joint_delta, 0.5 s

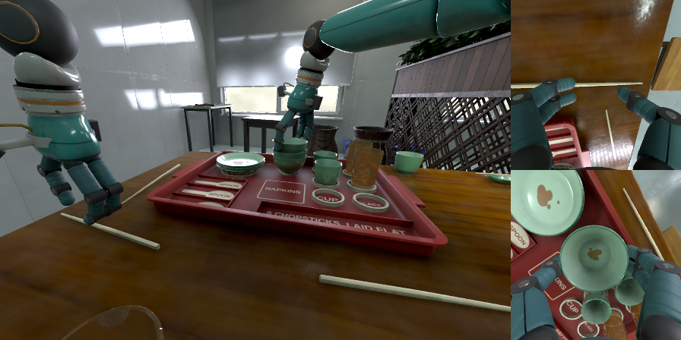R joints 107 36 -71 47 88 -74 79, 712 -97 841, 19 17 -97, 70 -71 1, 84, tips 0 -54 145, 12 47 147, -12 46 147. L joints 114 78 -102 120 -97 70 135, 454 269 793, 6 13 -99, 37 92 14, 57, tips 0 39 139, 12 -36 138, -12 -35 138. Torso joints 391. Base. Head 0 21. Camera 190 0 956, 94 0 -35, 0 -100 0

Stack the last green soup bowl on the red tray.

R512543520589507470501522t500487500i500516500m500517500 L517545497514528461127476t500489491i500514493m500514493 B500500500 E500500
